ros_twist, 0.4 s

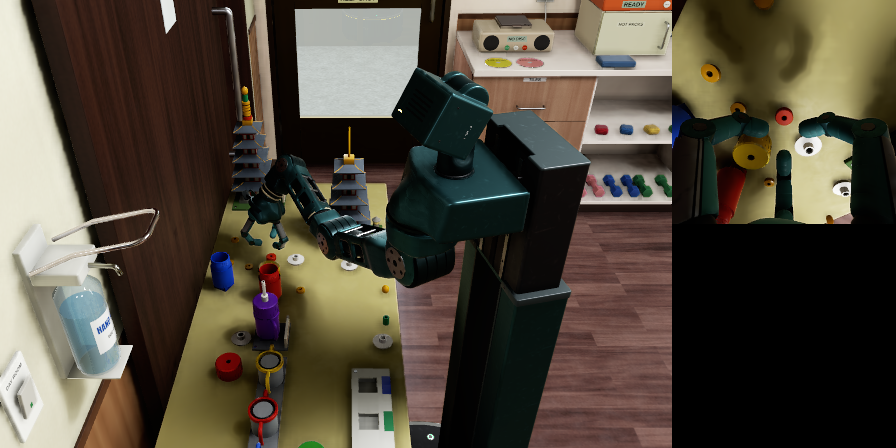R 307 -540 774, 0 0 -100, -100 -1 0, 38, tips 0 -27 137, 23 13 137, -23 13 137. Base. Camera 431 860 1808, -18 -80 -57, -97 23 -1

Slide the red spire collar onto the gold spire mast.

twist: {linear: {x: 0.000, y: 0.000, z: -0.022}, angular: {x: 0.00, y: 0.00, z: 0.00}}
gripper: {position: 0.038}
thumb: {thumb_x: 0.000, thumb_y: 0.000, thumb_z: 0.000}
index: {index_x: 0.000, index_y: 0.000, index_z: 0.000}
middle: {middle_x: 0.000, middle_y: 0.000, middle_z: 0.000}
cmd_vel: {linear: {x: 0.000, y: 0.000}, angular: {z: 0.000}}
